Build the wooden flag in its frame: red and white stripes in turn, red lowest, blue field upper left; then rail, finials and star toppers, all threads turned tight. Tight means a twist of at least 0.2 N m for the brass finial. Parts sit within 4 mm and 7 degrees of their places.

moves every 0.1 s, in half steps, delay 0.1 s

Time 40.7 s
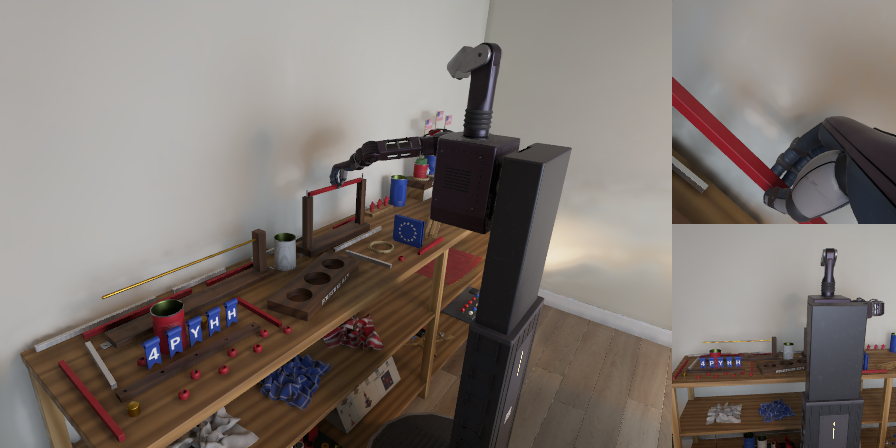C522 R502616646479597513421475556008t513529604i518550605m504550605r489549602l476546592e597570626

R501500496490500487500
R497502497484500481500t501507498i500494498e471478497
R494504500481500479500t501509498i500493498m500496499
R494504500481500479500t501511496i500491497m500496498
R494504500484500481500
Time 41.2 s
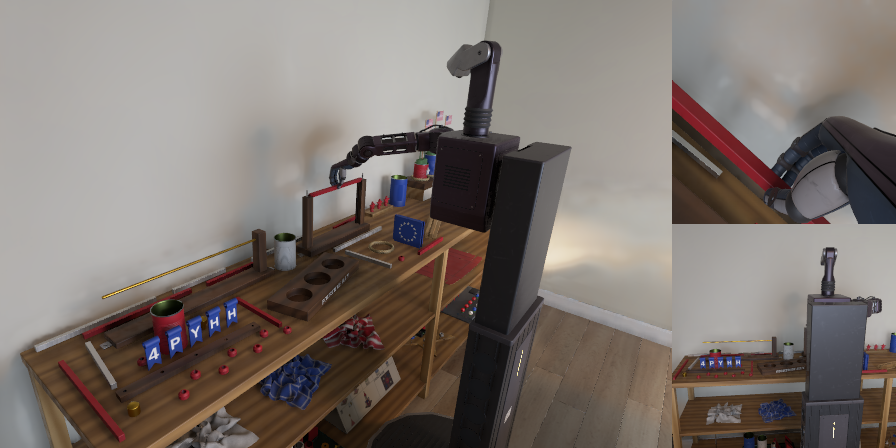C522 R502617646491600502419491558008t513529604i518550605m503550605r489550602l476546592e592566625

R494504500486500483500t501509497i500493498
R497508500489500488500m500497499
R497508497494500492500t502511496i499492497
hold
R500500497t502511497
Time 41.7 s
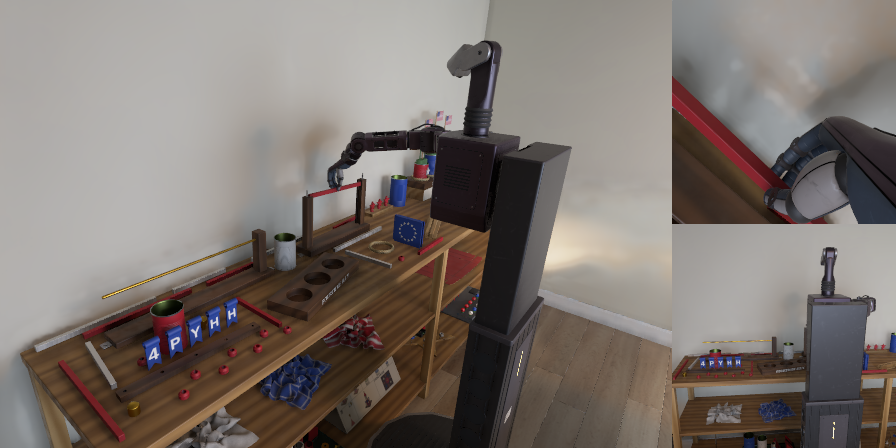C522 R501619647504599490419509558008t513529604i518550605m503550605r489550602l476546592e584566623

Rt502512497m500496499
Rt502513496
R500500497t502512496
R500508497503500500500t502509497i500494498m500497498
R500514497504500498500t502507498i500495499m500498499
R500516497505500497500t501506498
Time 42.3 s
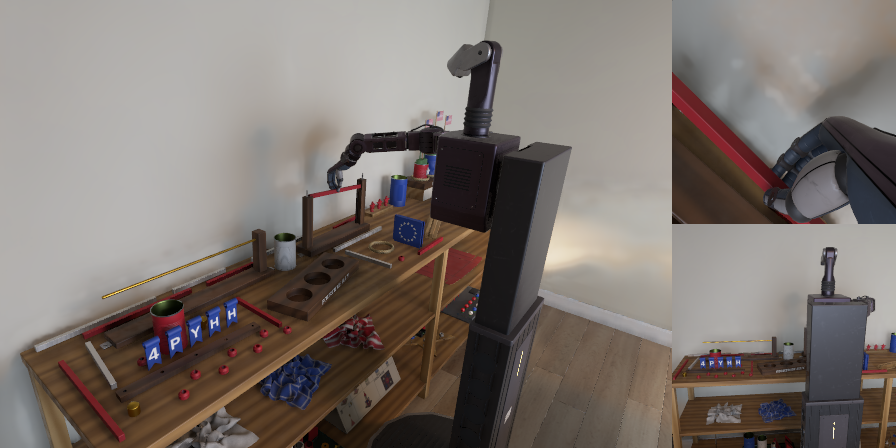C522 R501621647505599491419509558008t513529604i517550605m503549605r489549602l476546592e584566623

R500512497
R500506497501500498500t501506498i500496498
R501502498t501505499i500497499r500501500
Rt501506499
Rt501509497i500495498
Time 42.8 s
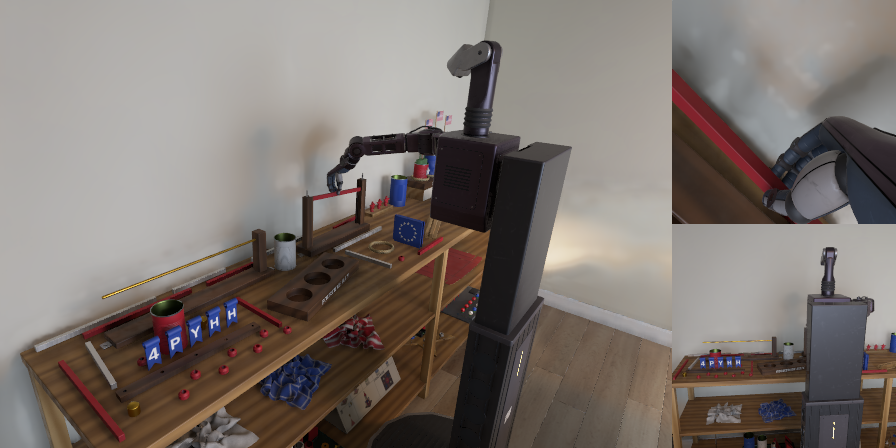C522 R501623647506600493419510558009t513528605i518550605m503549605r489550601l476546592e583567623

Rt501509497
Rt501506498i499496499
R500504497504500498500t501508498
R498510499508500494500t501511497i499494498
R498516499509500492500
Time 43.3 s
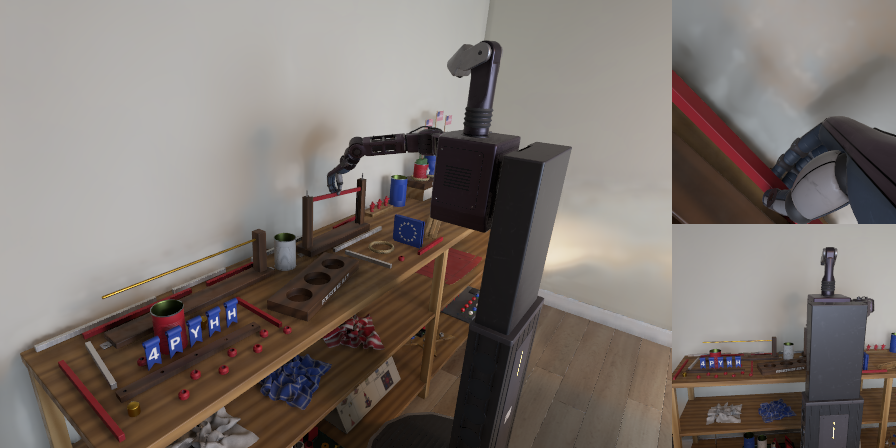C522 R501624647507600494419509558009t513528604i517550605m503549605r489550602l476546592e583568623

R498516496509500492500t501509497i500495498
R500512497t501508498i500496499
hold
hold
Rt500507498i500496499
Rt500505499i500497499
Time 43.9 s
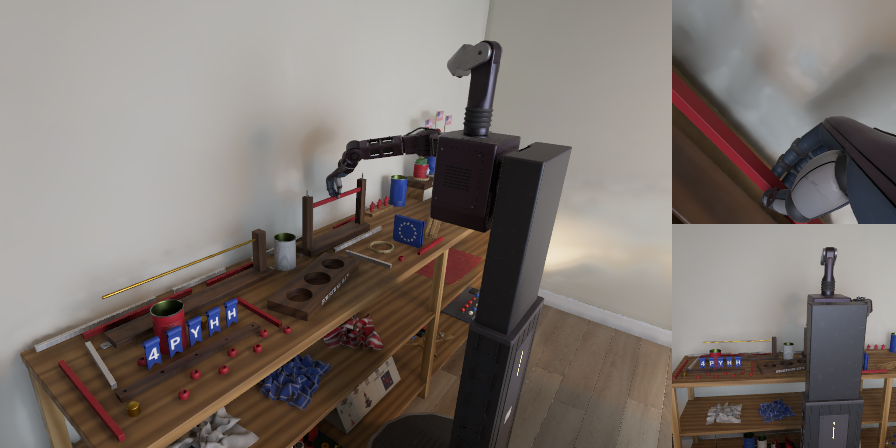C522 R501627647512599499420510559009t513528605i517549605m503549605r489550602l476546592e580568622

R500510497m501499500r500501500
R500524497t500504499i500498499
R500540497t500504499
R500548497t500503499i500499500
R500558497r500501500
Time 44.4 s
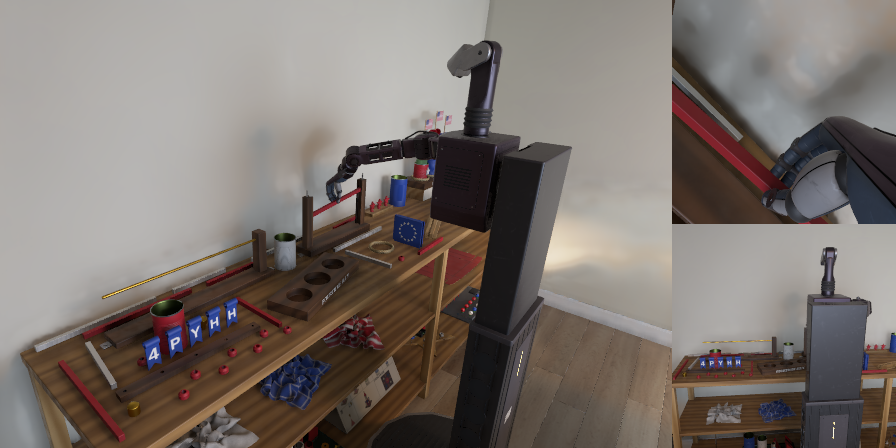C522 R501633647512599499420510559009t513528605i518550605m504549606r489551602l476546592e580571621

R501564498m500500499
R500564497i500498499
R500560497t500504499e486528486
R500554497t500507498m500498500e486524486
R500550497t500511497i500496499
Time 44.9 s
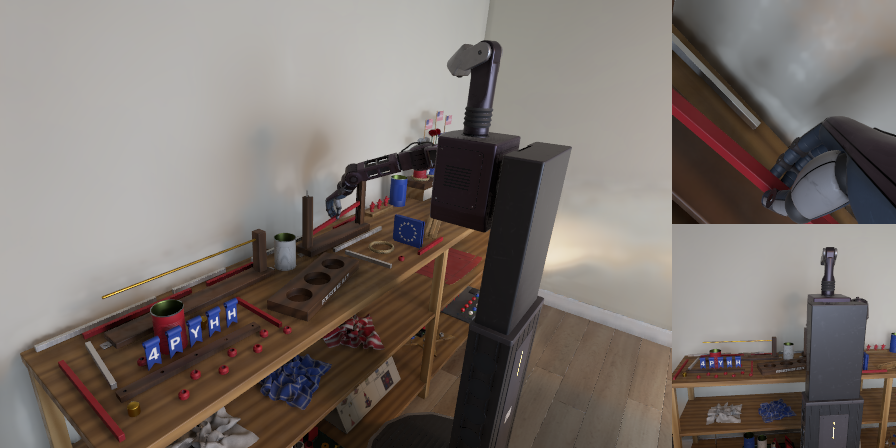C522 R501650647512599499420510558010t513527605i518550605m504549605r489552602l476546592e576580618

R501546498t501513496i500494498m500497499
R501540498499500502500
R500534497t500510497i499495499
R500528497t500509497i499496499
R501522498t500508498
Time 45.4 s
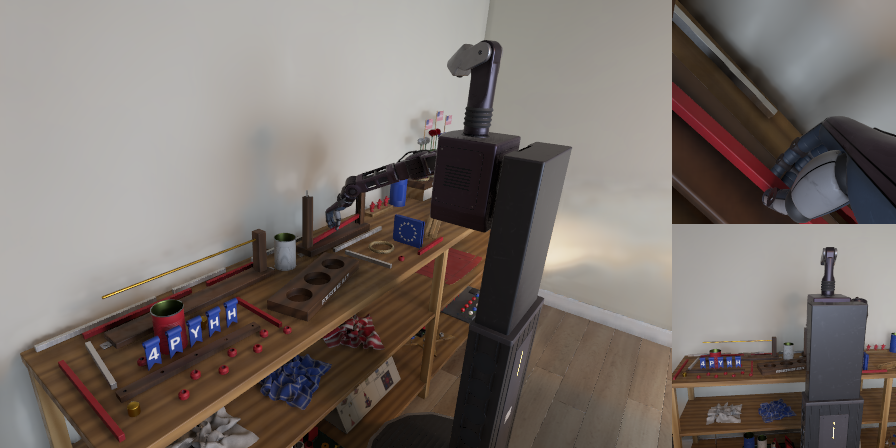C522 R501661647511599498419510558008t513529605i518549605m504549605r489552602l476546592e573587614

R501518498t500507498i500497499m500498499
R500512497
Rt500506498
hold
Rt500507498
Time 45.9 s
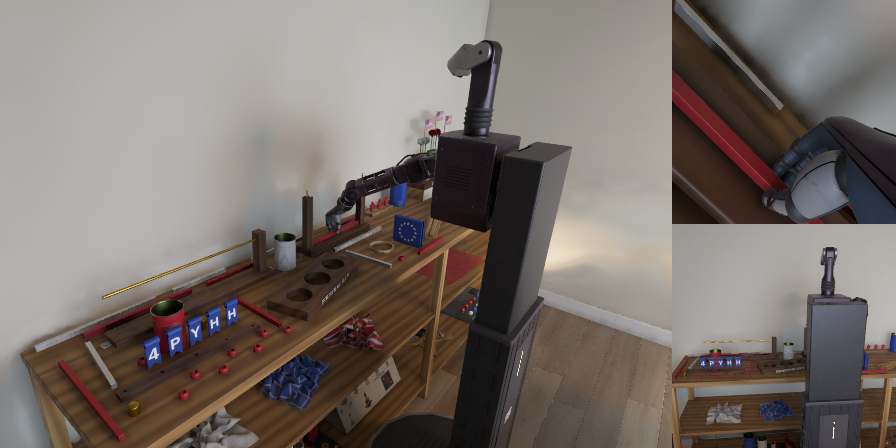C522 R501664647511599498419510558009t513528605i518549605m504549605r489552602l476546592e572589612

hold
Rt500503500i500499500m500499500
Rt500499500i500501500m500501500r500501500l500501500
Rt500497500i500503500m500503500r500503500l500503500
Rt500495500i500505500m500505500r500505500l500505500
Rt500493499i500509500m500507500r500506500l500512500
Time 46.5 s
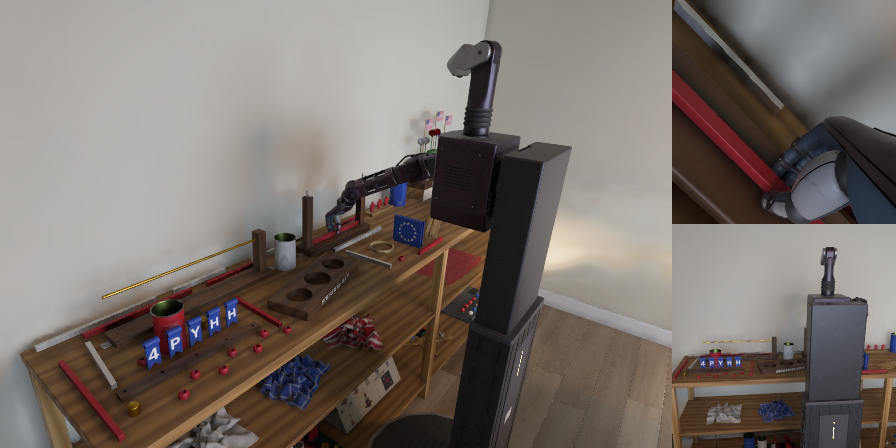C522 R501665647511599498419510558013t513526605i518551605m504551605r489554602l476548592e572590612

R501498498t500496499i500509500m500506500r500503500l500510500
Rt500498500i500508500l500507500
Rl500503500
R500492497
R500482497
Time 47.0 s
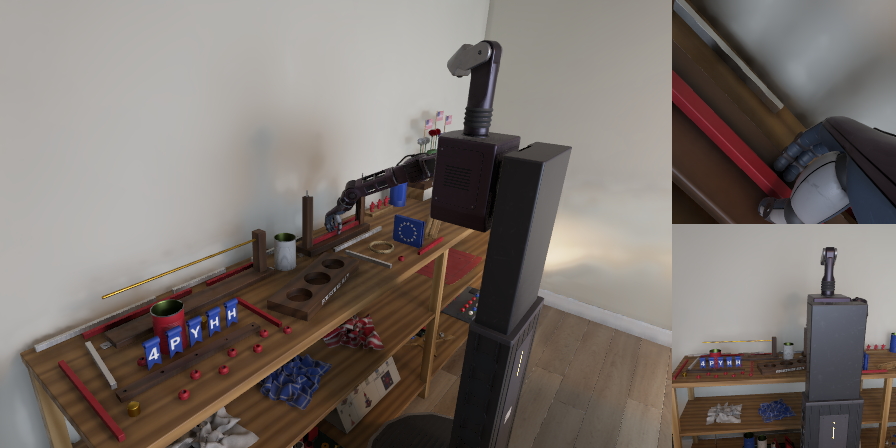C522 R501664647511599498419510558026t513521605i518560605m504558605r489558602l476559592e572590612

R500472497i500499501
R500468497i500497500
R500476497
hold
Ri500499500
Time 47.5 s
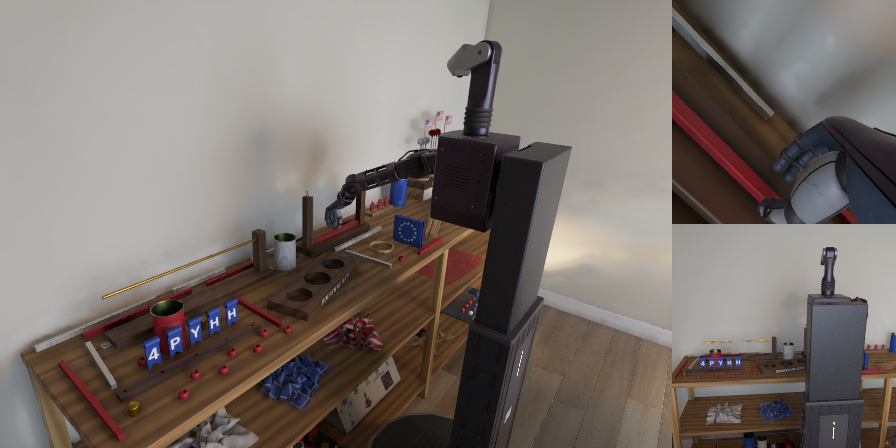C522 R501658647511599498420510558025t513521605i518558605m504558605r489558602l476559592e574586615

hold
Rt500501500i500499500m500499500e507506504
R515496494503500503500
R534490494505500507500
R551486493507502514500
R560486488507502516500
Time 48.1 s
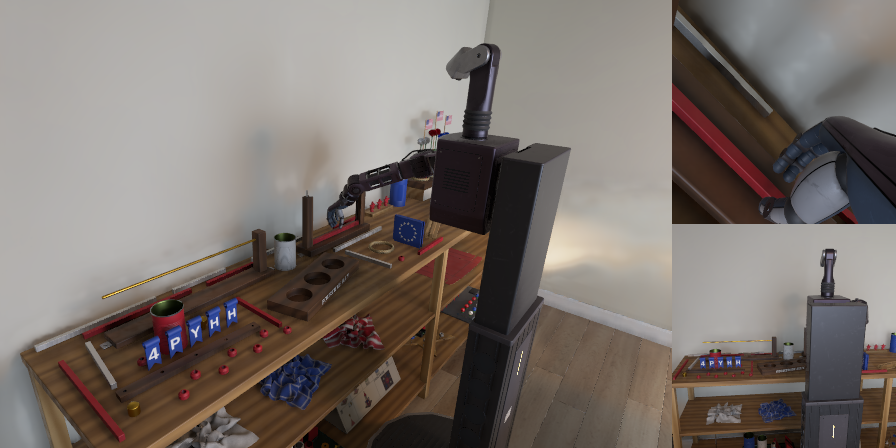C522 R504658647509600500419507559023t513521605i518557605m504557605r489558602l476559592e580586618

R570486486507502519500
R573486485509502521500
R570496489509500518500
R559508492507500516500
R534520497505500512500
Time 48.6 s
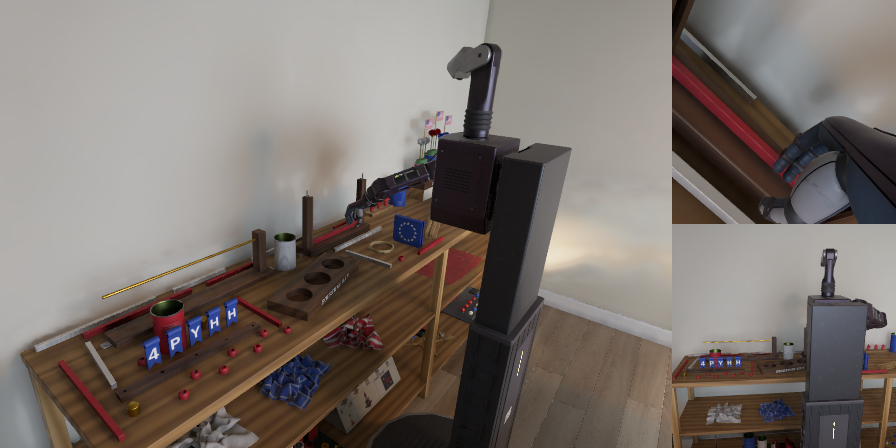C522 R521655645492599508421489560023t513522605i518557605m504557605r489558602l476559592e605587623

R510528501
R499522502
hold
hold
R500500497
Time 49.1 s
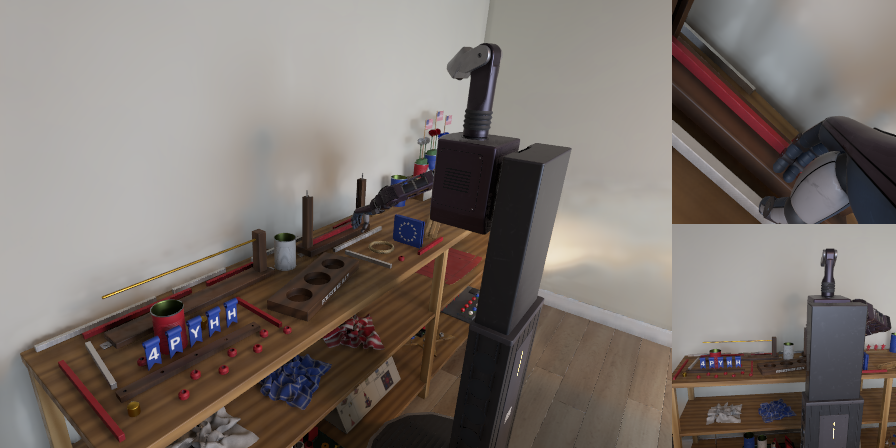C522 R525660645487599510421483559023t513522605i518557605m504557605r489558602l476559592e610590622

Re496496502
R502512501
R502526507
R502536507
R500540506502502501500
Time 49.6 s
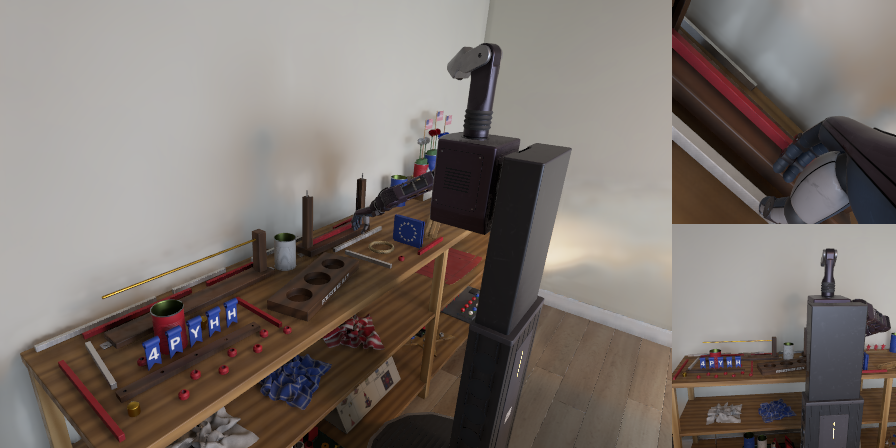C522 R526663646487599510421483560023t513522605i518557605m504557605r489558602l476559592e609591622

R500534503
R500526500
R501516498
hold
Rm500502501
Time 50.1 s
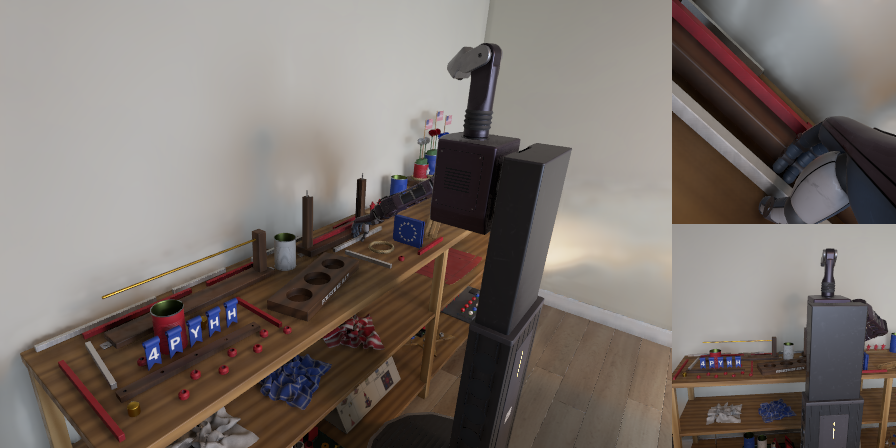C522 R526670647486598511422482560022t513522605i518557605m504556605r489558602l476559592e607597619

hold
Rt500504500i500497500m500498501r500498501l501496500
Rt500505500i500496500m500495500r500491501l501494500
Rt500505500i500496500m500495500r500496500
Rt500505500i500496500m500494500r500494500l500495500
Rt500504500i500496500
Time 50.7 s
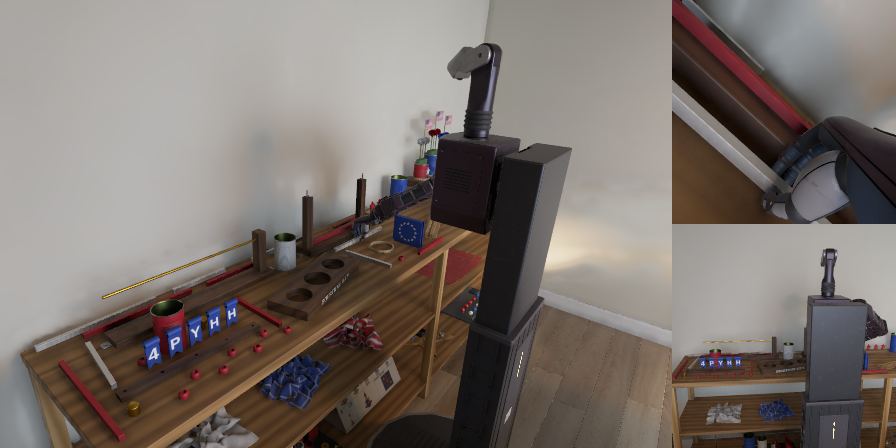C522 R526671647486598511422482560014t513526605i518553605m504552606r489552602l477554592e607597619

Rt500504499i500499500m500498499r500497500
Rt502518493i500492497m500495497r500496500l500496500
Rt503528486i499487494m500492496
Rt503525488i499488495r501494498
R500488497i499487495r501493497l500498500
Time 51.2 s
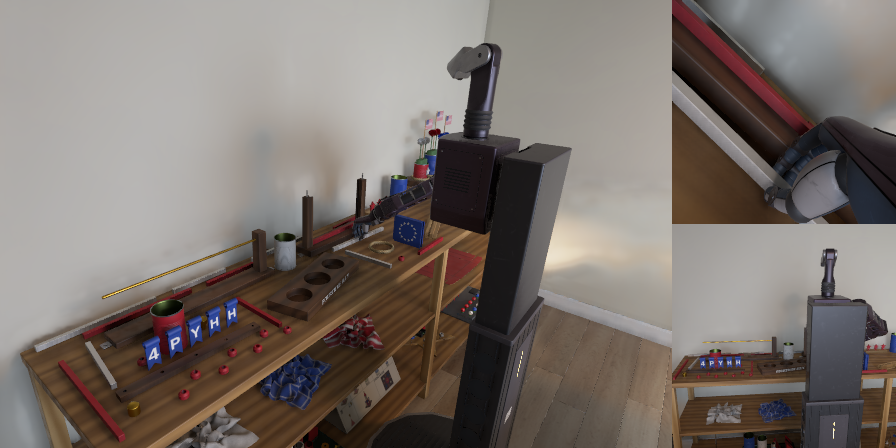C522 R526671647486598511422483560007t513531603i517551605m503550605r489549603l477548592e607597619

R500474497i500485494m501491496
R500460497t500522490m501492497r500496499
R498450496t500521491i500486495m500493497r500497499e511466515
R496442492500498500500t499520491i500487495m500494497
R493434489t499518493i500488496
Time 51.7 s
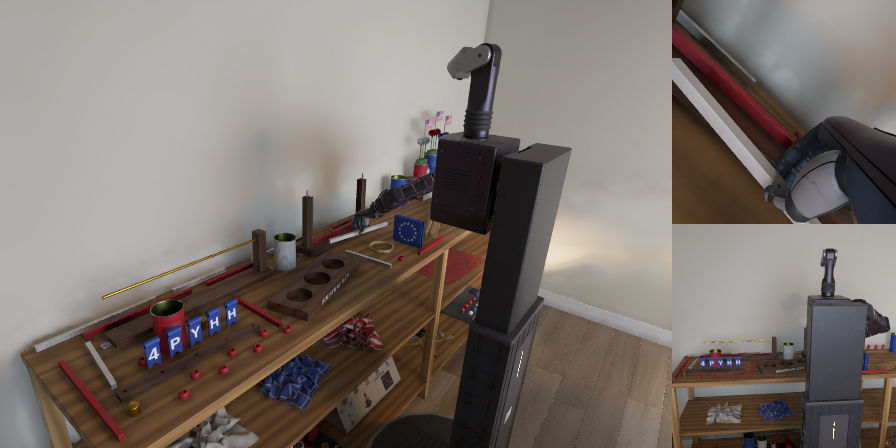C522 R526662647486598511422482560006t514531604i517551605m503549605r489546602l477547592e609592621

R493424484t498516493i500489496m501495498
R491416479t498515494
R489408473498498499500t498515494i500491497m500496498
R485400469500496497500e502448513
R484396466
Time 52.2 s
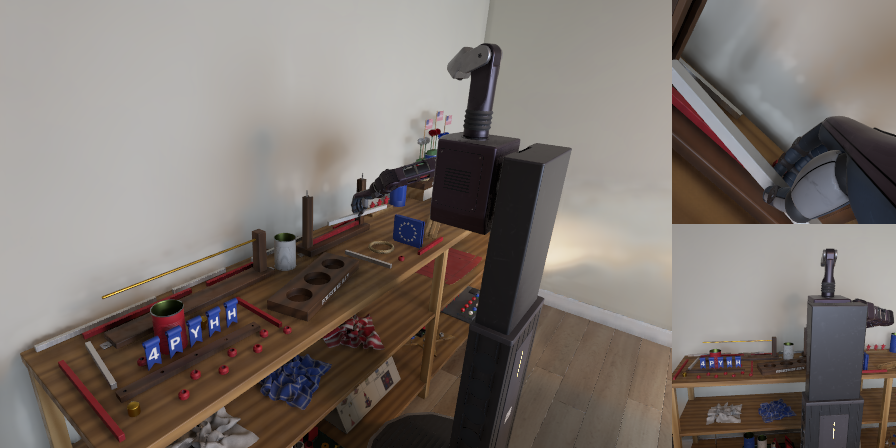C522 R523640642486599510421483559007t514530604i517551605m504549605r489546602l477547592e612582625

R484394466498498499500t498516494i500490497
R486404467498498499500
R488412471500496497500
R489424475
R488438480t497515494i500491497m500496499
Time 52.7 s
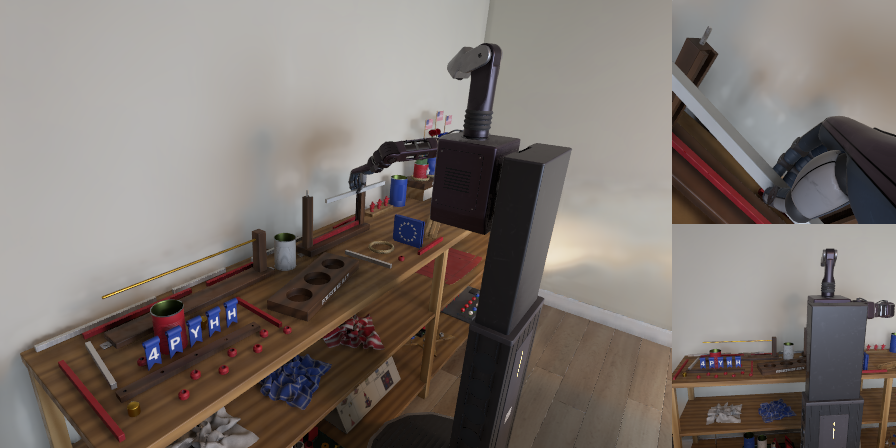C522 R520615634488599510419484557007t514530604i517550605m503549605r489546602l477547592e611571627

R493464486
Rt497514495i500492497m500497499r501498499
R500498497t497513495
Ri500493497
R498498499t497512496i500494498r500498499
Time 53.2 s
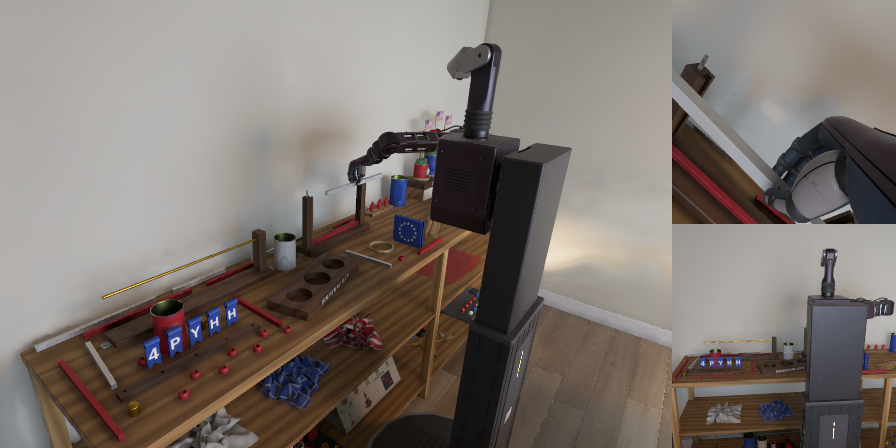C522 R519608632488599510419485557007t513529604i517550605m503549605r490547602l477547592e610567627

R489500507503498503500t498513495e497496500
R479502516505496507500t498515495i500493498e494498500
R468504525508494509500
R460504532508494512500t498515494
R457504535508492512500t498514495
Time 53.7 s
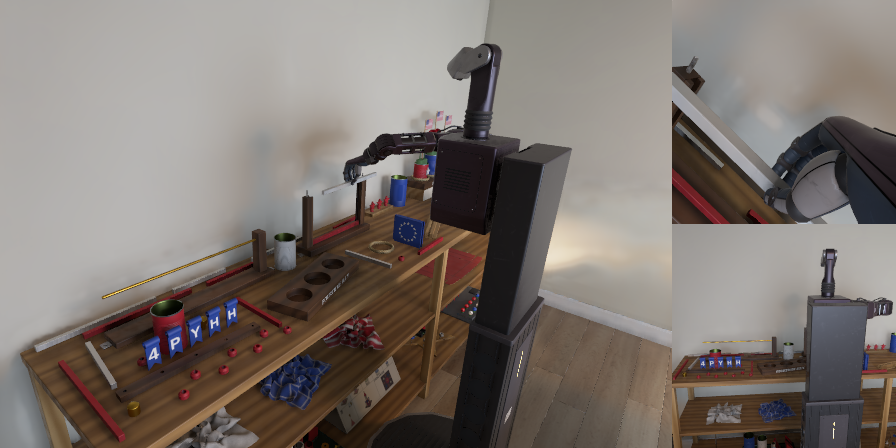C522 R513609637483598513418479553008t512530604i518550605m503549605r489547602l477547592e608568627

R460506535508492512500
R463506529507494511500t498512496i500494498
R468506525508496509500
R473506519505498507500m501497499
R480506514502498504500t497511496
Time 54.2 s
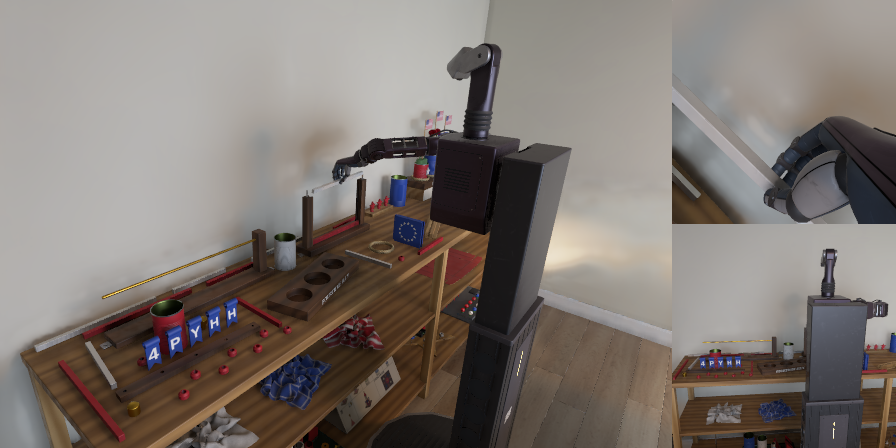C522 R503611646473595518418468547008t512529604i518550605m503549605r489547602l477547592e602571627

R489502507i499495498
R497500500502500501500m500498499
Rt498512496
Rt499513495i500494498m500497499
Rt499515495i500493498
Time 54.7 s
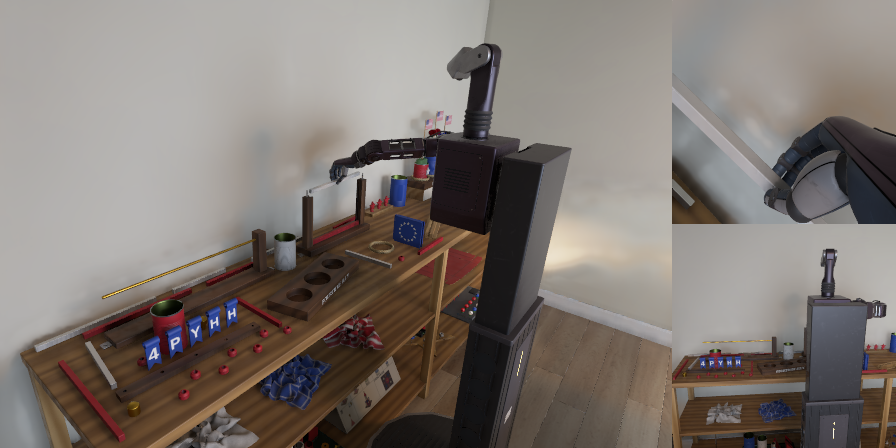C522 R501612648472594518418466546008t512529604i517550605m504549605r489547602l477547592e600572626

R501500496501506498500
R500500494501512498500t499515494
R500506494508510509500t499513495
R501514493517504520500t498512496e518530497
R502514494514500517500i500494498
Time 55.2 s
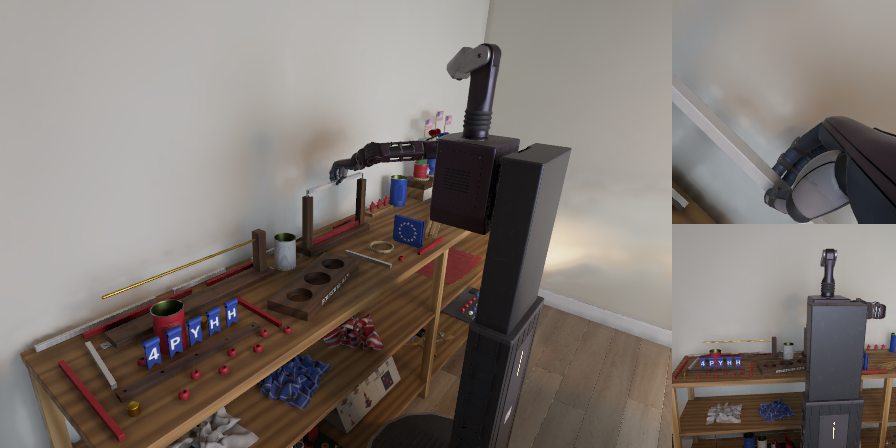C522 R501613647469592524423461550008t512530604i517550605m504549605r489548602l477547592e600574626

R501512496506500508500t498511496
R500508494
R496506492i500495498m500498499
R495502490t499511496
R496502492499500502500t499512496m500497499
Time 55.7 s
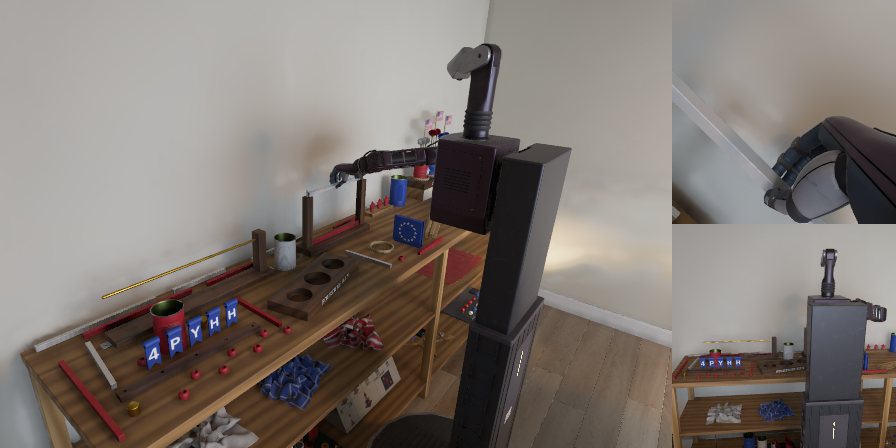C522 R500615647464589528425454548008t512529604i518550605m504549605r489548602l477547592e601578625

R498502493t500514495i500493498
R501502493t501516494m500496498
R502502491i499491497m500495498r501496498l500499500
R504502493
R504502495
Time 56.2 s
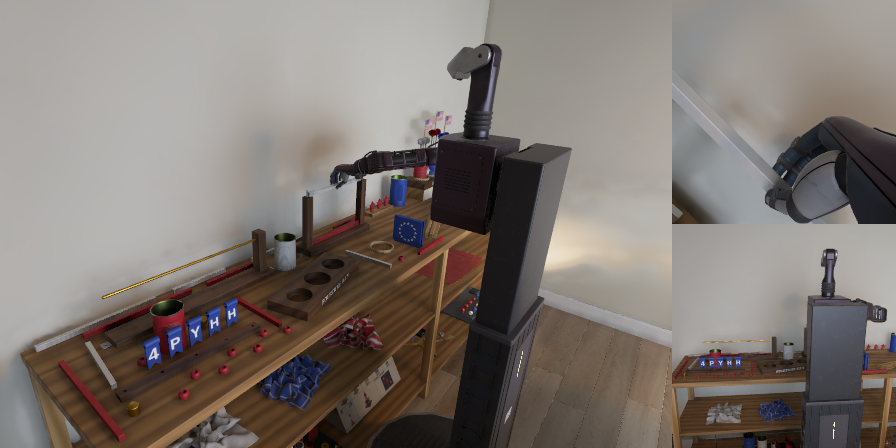C522 R501616646463589528425454548007t511530604i517550605m503549605r489547602l477546592e602579625

R506500500r501498499
R505500497498500499500
R505500494495500496500
R502500494492500491500t501515495i500492498m501496499r500498499
R498500496486500483500
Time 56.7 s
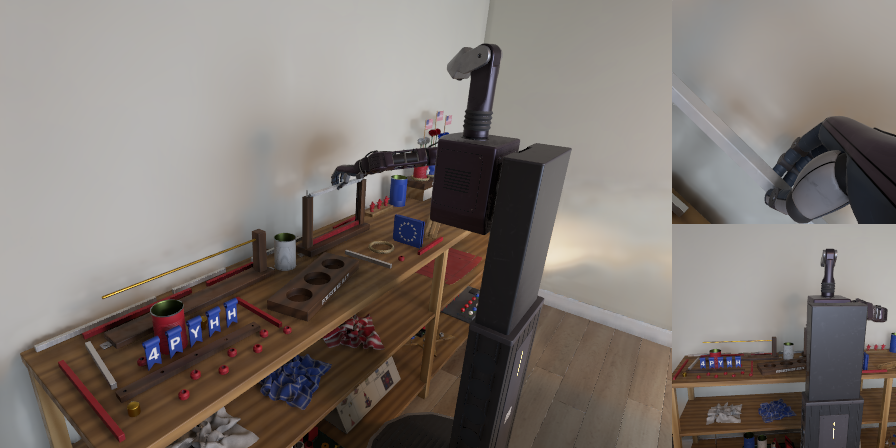C522 R502616645465590525424457549007t512530604i517550605m503549605r490548602l477546592e603579626

R496500499481500479500t501513495i500492497
R494502500481500479500t501510496i500493497
R494502500483500480500t500508497i500494498m500496498
R496502502484500481500t501509497i500494498r500498499
R497506500489500485500t501513496i500493498m500496498
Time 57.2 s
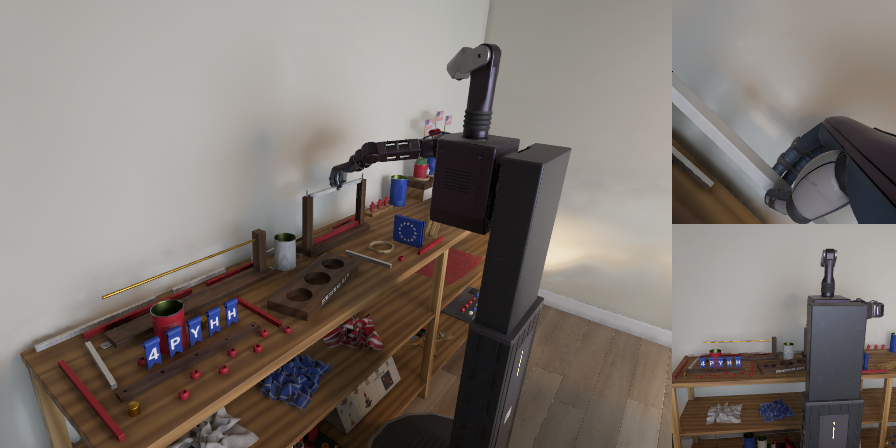C522 R501618646482598510419479554008t512529604i518550605m504549606r490548602l477546592e596572626

R497510500492500491500t501515495i499492497
R498506499497500495500
hold
hold
R500514497
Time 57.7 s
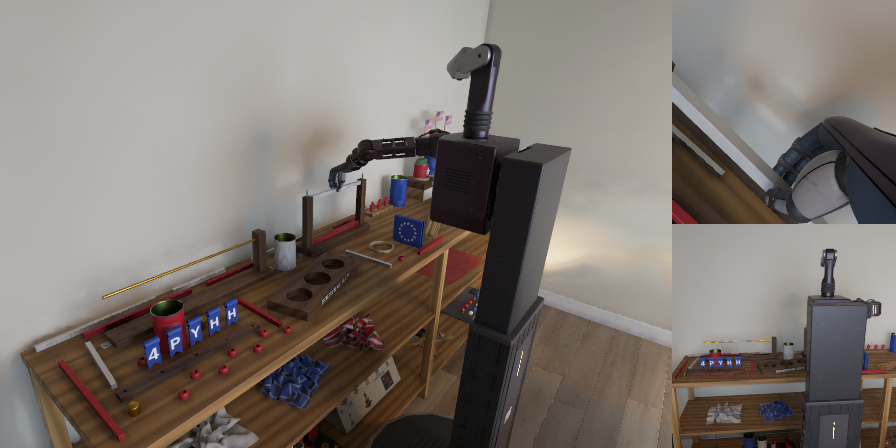C522 R501619646488599505417487555008t512530604i517550605m504549605r489548602l477546592e593571625

R500532497e497512497
R498548499e495516496
R498556499
R500564497
R500572497
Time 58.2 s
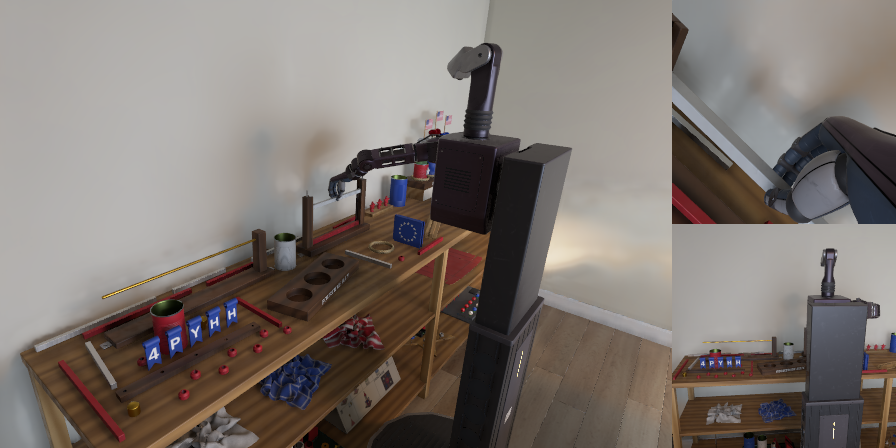C522 R501630646488599505417487555008t512529604i517550605m504549605r489548602l477546592e591575625

R500572497
R500568497
R501562498503500500500
R501556498t502515495
R500548497
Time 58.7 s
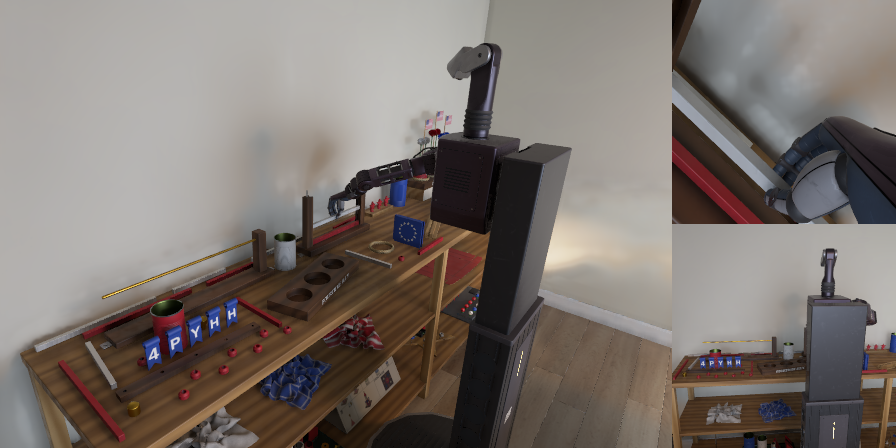C522 R501649646488599506417487555008t512529604i517550605m504549605r489548602l477546592e589585622

R500544497
R500536497
R500530497e488510492
R500524497e490506494
R501518498e493508496
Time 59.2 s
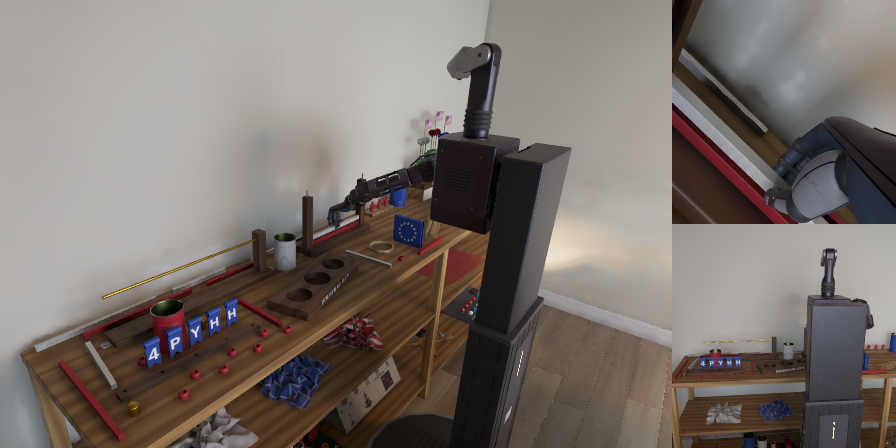C522 R501659646488599506417487555008t512530604i517550605m504549605r489548602l477546592e586591619

R501510498t502514495r500499500e497506497
Ri500493498e498504499
hold
hold
Rt502510497i500494498m500497499
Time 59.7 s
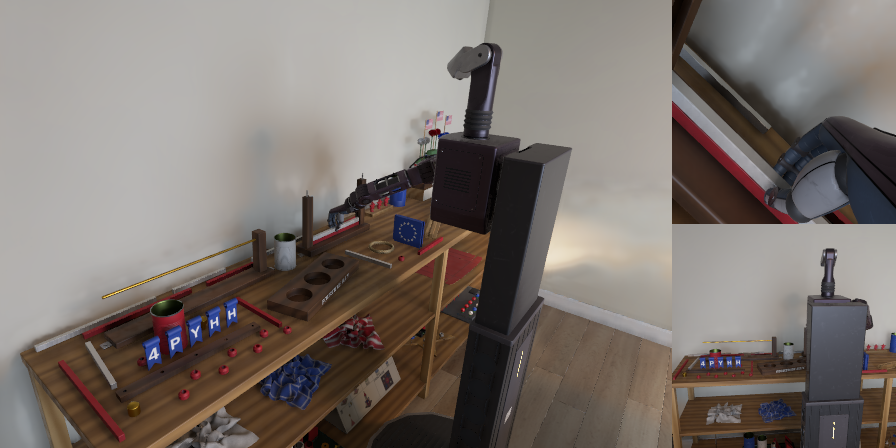C522 R501661646488599506417487555008t512530604i517550605m504549605r489549602l477546592e585592618

Rt501503499i500498499m500499499r500499500
Rt500499500i500501500m500501500r500501500l500501500
R500502497t500497500i500503500m500503500r500503500l500504500
Rt500495500i500505500m500505500r500504500l500505500
Rt500492500i500507500m500507500r500509500l500512500
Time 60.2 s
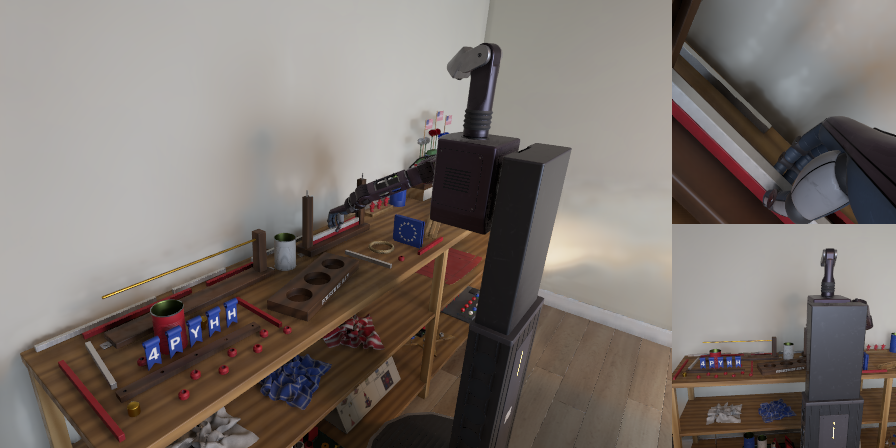C522 R501661646488599506417487555012t512527604i517553605m504552606r489551602l477548592e585592618

Rt500494500i500504500r500507500
hold
R500496497l500503500
R501484496
R502470491498498499500
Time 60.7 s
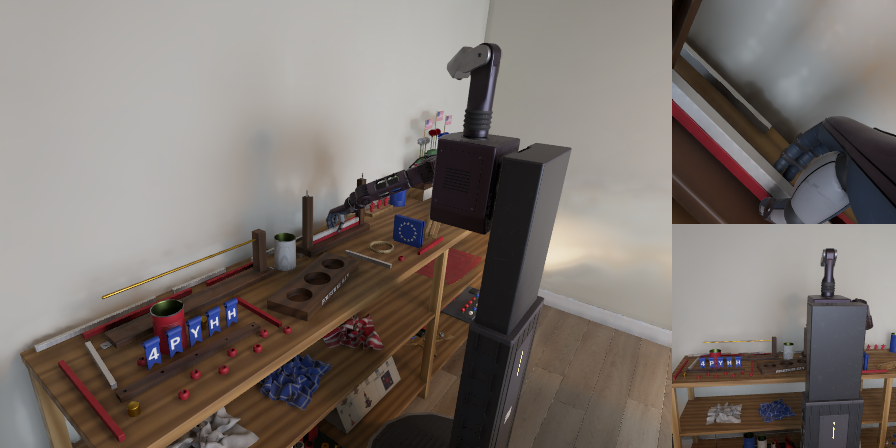C522 R501661646488599506417487555025t512521604i517558605m504558606r489558602l477559592e585592618

R504462480500494497500
R506460468500488497500
R509458455498484496500
R511456444498480496500
R513454432498476496500
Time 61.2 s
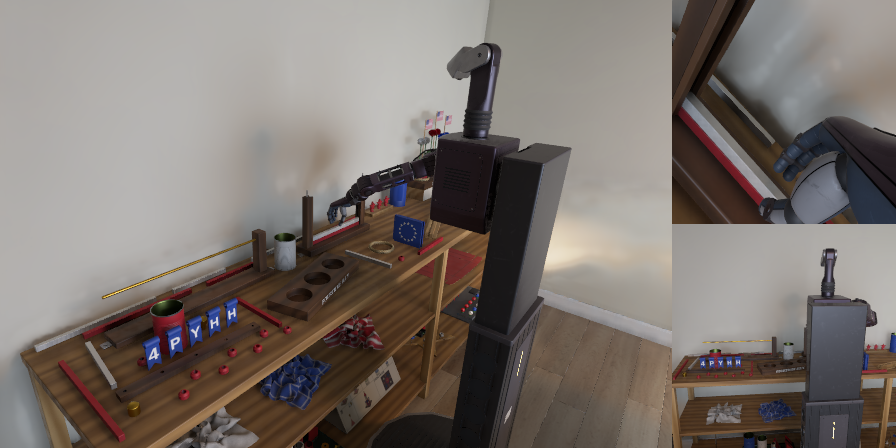C522 R503651639490599504412489547025t512521604i517558605m504558606r489558602l477560592e590586621

R515450424497474495500
R516450419498472493500
R515450421498472493500
R514454425498474493500e508462509
R511460431497476495500
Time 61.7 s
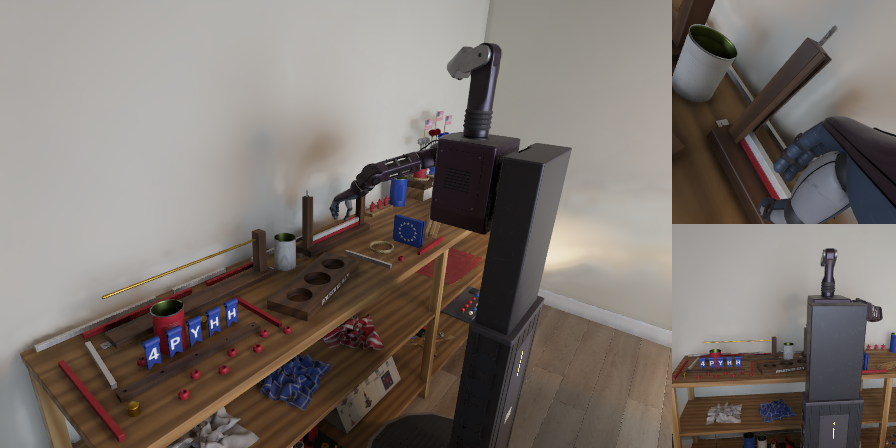C522 R507638619495600501403495524025t512521604i517558605m504558606r489558602l477560592e595579625

R509466442498480496500
R508472454498484496500
R505484473
hold
hold
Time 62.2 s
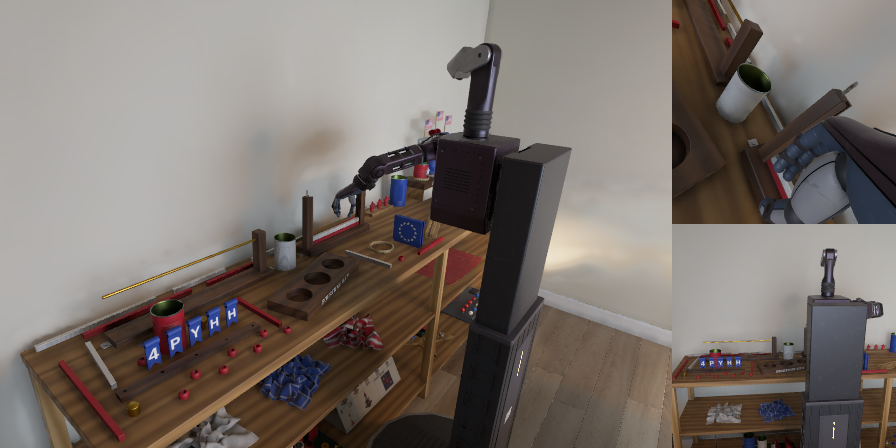C522 R509632608498600499401498511025t512521604i517558605m504558606r489558602l477560592e595573626

hold
B500504502
B501514508
B502529516
B502543524
B502553530
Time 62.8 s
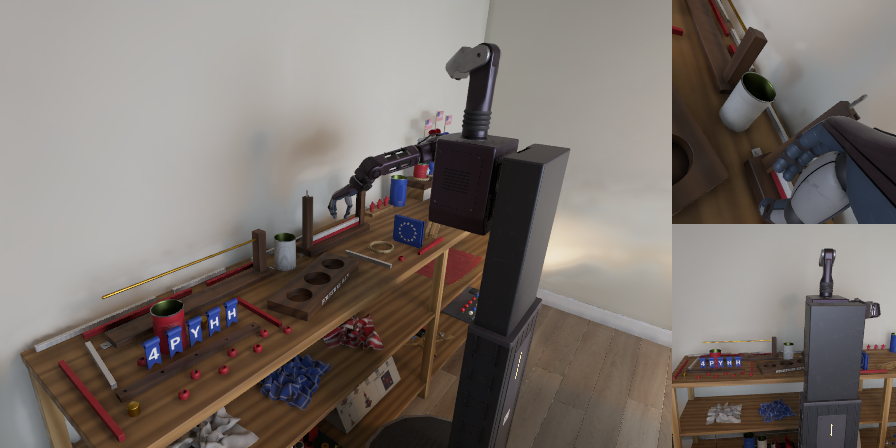C522 R503632602497600499400498509025t512521604i517558605m504558606r489558602l477560592e588573621

B502557532
B503557532
B503552529
B502542524
B501531517
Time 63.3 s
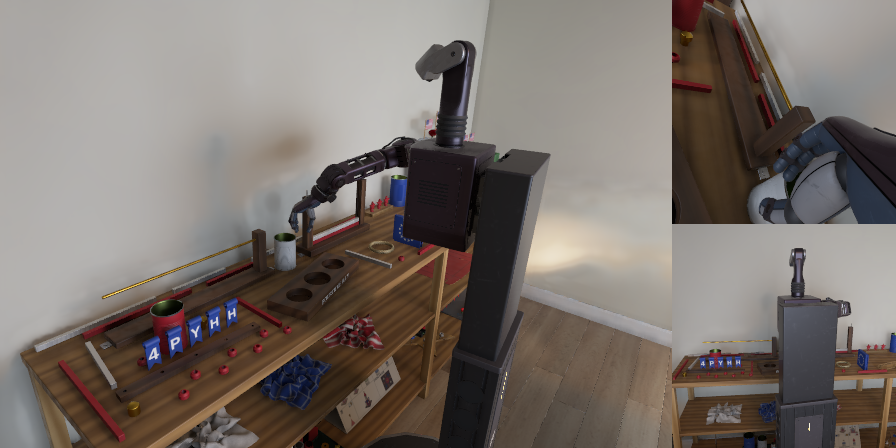C522 R472632567498600499400498497025t512521604i517558605m504558606r489558602l477560592e556573597

B500516509
B501508505
B504514509
B507528517
R491500489502498499500 B510543525
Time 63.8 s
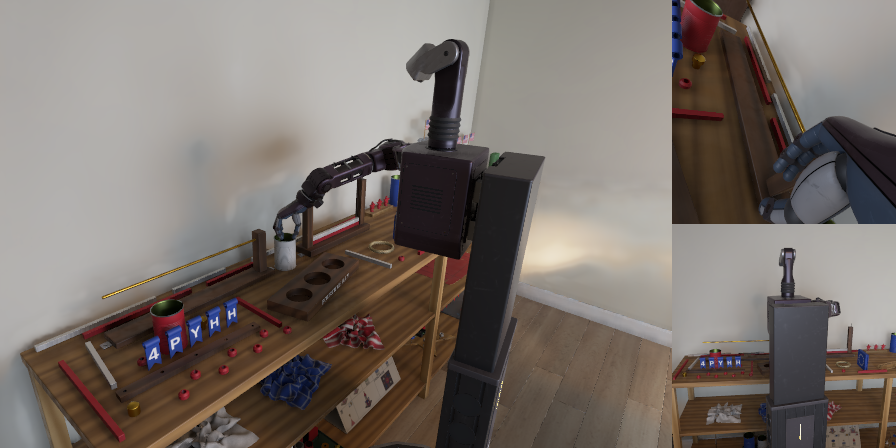C522 R464631555498600498400497493025t512521604i517558605m504558606r489558602l477560592e544573587

B512553531
B512556533
B512556533
B511549529
B509540524
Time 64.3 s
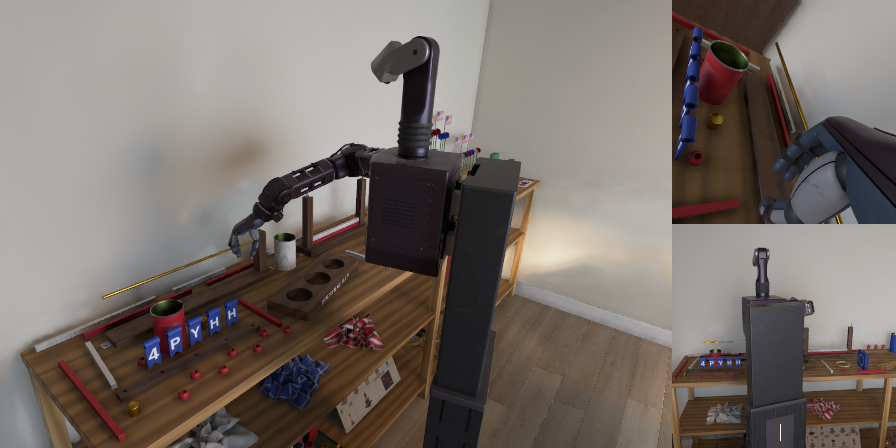C522 R435632520499600499402498481025t512521604i517558605m504558606r489558602l477560592e513573563

B506527517
B503513508
B503508505
B507516510
B513530518
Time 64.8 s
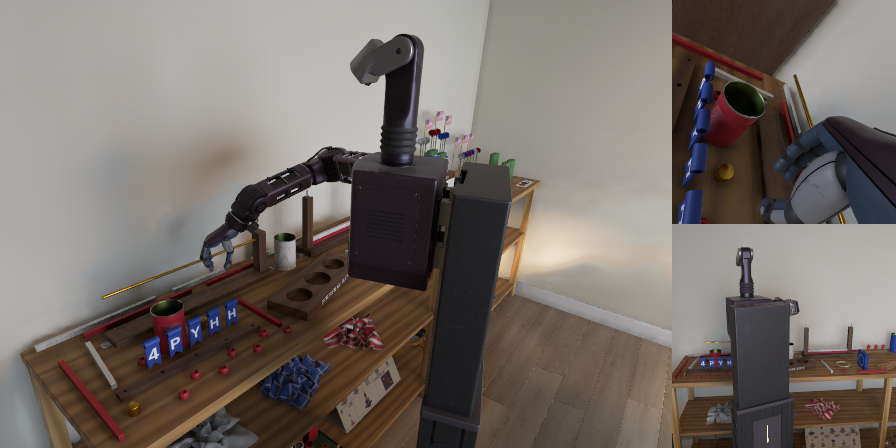C522 R424631502498600499403498475025t512521604i517558605m504558606r489558602l477560592e499573549

B518543526
B521551531
B522554532
B521553532
B518547529
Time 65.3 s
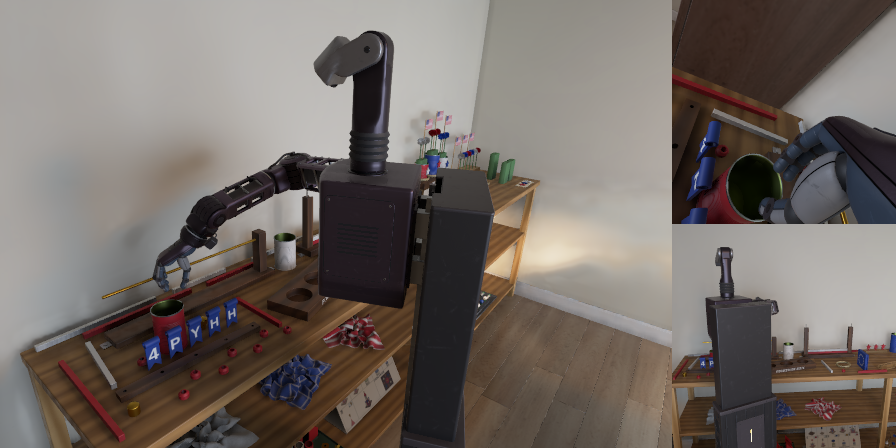C522 R401632472499600499406498466025t512521604i517558605m504558606r489558602l477560592e472573526

B515537523
B510524515
B504510507
hold
hold
